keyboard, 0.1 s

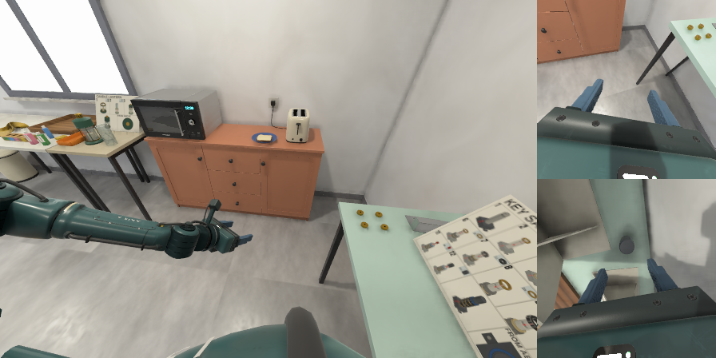R 754 423 -17, 0 100 -3, 99 -1 -15, 70. L -97 489 364, 47 64 61, 79 -1 -61, 78. Base. Camera 1404, 0 60 80, 100 0 0

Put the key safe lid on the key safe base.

R> f19
